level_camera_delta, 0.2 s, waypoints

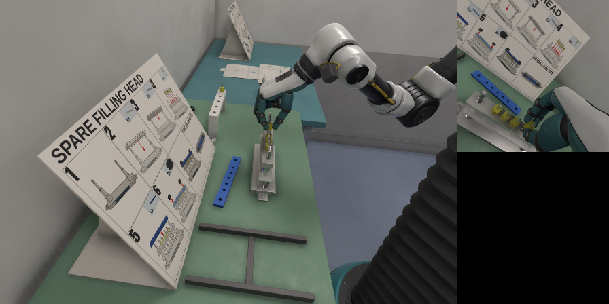R 123 341 596, -1 100 1, -99 -1 12, 6, tips 15 35 124, 23 55 125, 6 56 126, -10 43 56, -22 42 51. Base. Camera 470, 3 59 81, 100 -6 0

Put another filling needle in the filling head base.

R501514499500500500494t500509497i499497499m500494497r500500500l501499500 B500500500
